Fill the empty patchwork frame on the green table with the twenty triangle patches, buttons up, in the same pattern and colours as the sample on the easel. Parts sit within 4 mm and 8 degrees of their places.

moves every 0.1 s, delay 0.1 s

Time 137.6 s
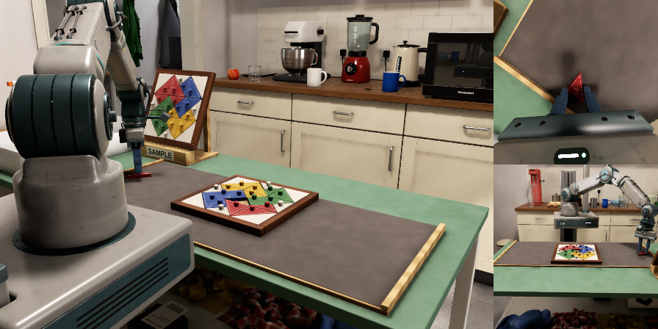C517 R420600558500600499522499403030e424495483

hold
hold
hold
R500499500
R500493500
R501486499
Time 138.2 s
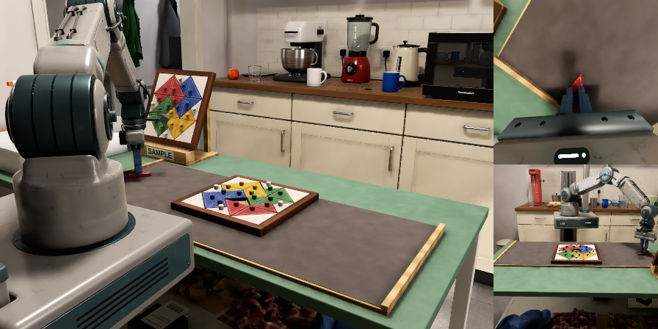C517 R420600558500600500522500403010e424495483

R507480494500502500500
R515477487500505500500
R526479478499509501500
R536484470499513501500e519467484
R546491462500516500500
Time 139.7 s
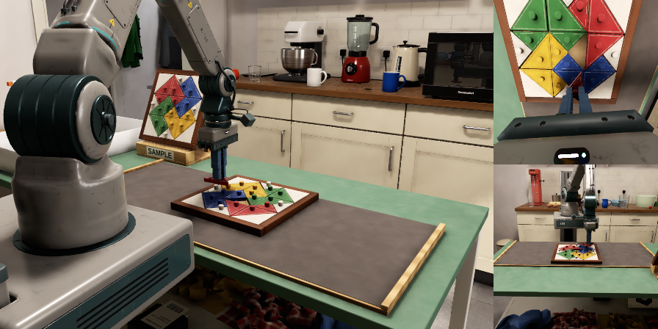C517 R485588508500600501449500414010e453462462

R527506478499509500500
R517508486500506500500
R509508492500504499500
R504505496
R501503499500500500500
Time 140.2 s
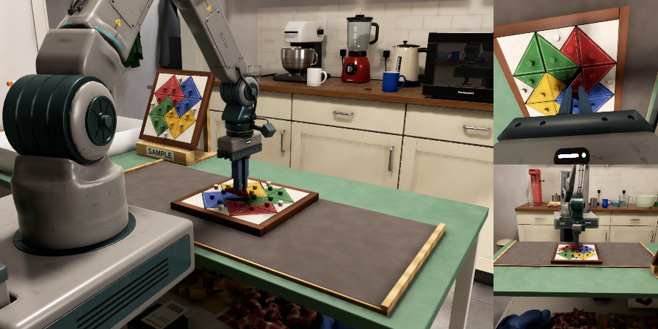C517 R496592499500600500439500421010e461462460

hold
hold
hold
R500504500
R501509500500501500500
R501512500
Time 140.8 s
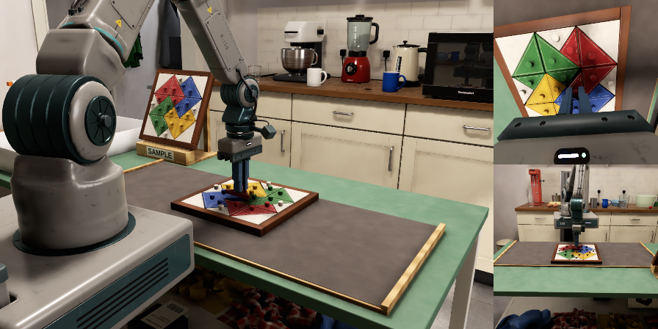C517 R496593499500600500439500421010e461463461

R500511500
R500509500
R501506500
R501503500
R500502500500500500514
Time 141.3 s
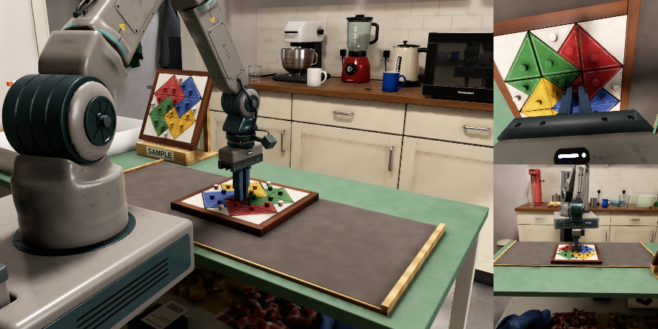C517 R497598499500600500438500421010e463466463

hold
hold
hold
R500499500
R500493500
R500484500
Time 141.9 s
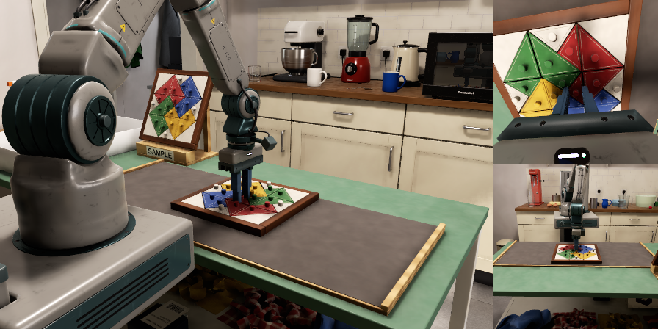C517 R497599499500600500438500421024e463466464

R499472501
R499462504
R498453508
R497446511500500500540
R496445513500500500540
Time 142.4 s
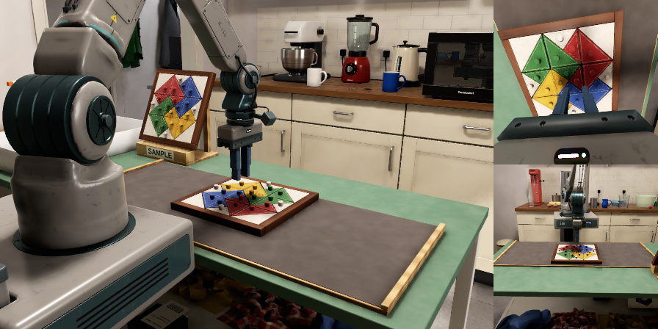C517 R496582501500600500438500421024e457458457

R496448514500500500540
R496458513500500500540
R497468510500500500525
R499481506
R500491503
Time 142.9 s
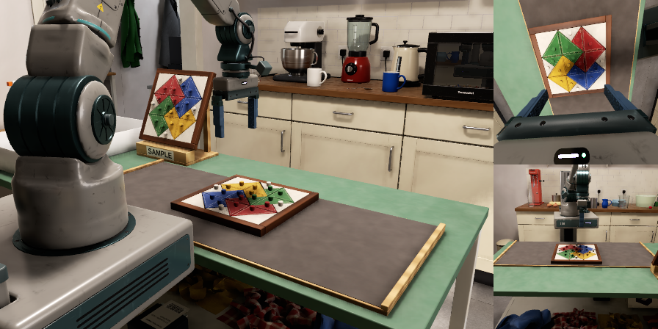C517 R494558507500600501438501421109e451450448

hold
hold
hold
hold
hold
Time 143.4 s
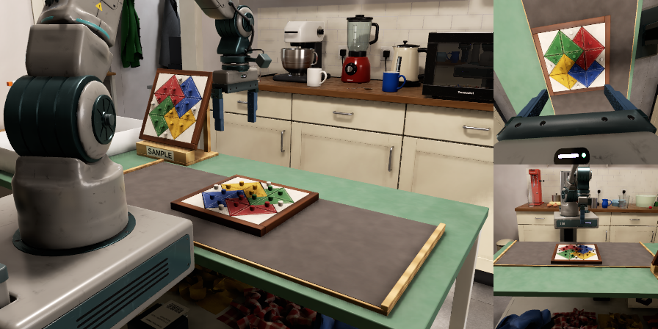C517 R494555508500600500438500421109e451449447

hold
hold
hold
hold
hold
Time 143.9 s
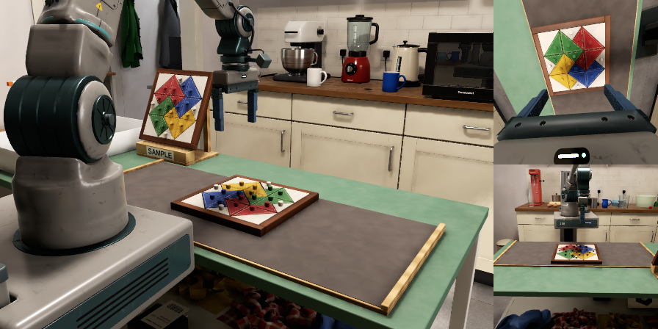C517 R494555508500600500438500421109e451449447

done
